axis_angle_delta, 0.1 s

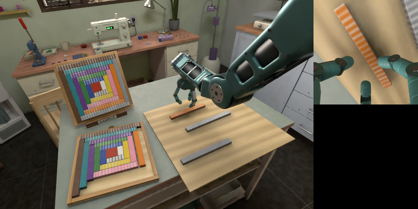R 523 -201 74, 1 0 -100, -27 96 0, 46, tips 0 -31 152, 27 16 152, -27 16 152. Base. Camera 73 330 583, 64 -48 -60, -64 -76 -7

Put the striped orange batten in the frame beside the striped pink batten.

position: 0.0 0.0 0.0; rotation: -0.12 -0.33 -0.94 8.4; thumb: 0.0 0.0 0.0; index: 0.0 0.0 0.0; middle: 0.0 0.0 0.0
base: 0.0 0.0 0.0
